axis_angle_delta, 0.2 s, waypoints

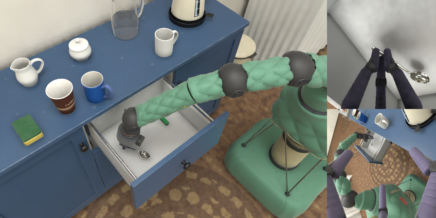R 460 -40 578, 25 81 -53, 85 -45 -28, 102. L 434 770 44, 23 8 -97, -10 -99 -10, 10. Camera -70 1036 1075, 43 -40 -81, -65 -76 4

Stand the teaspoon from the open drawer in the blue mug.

right position: 0.0 -0.1 0.0; rotation: 0.61 -0.61 -0.51 0.1
left position: -1.8 -0.4 6.6; rotation: 0.15 -0.90 -0.40 10.0; gripper: 0.0
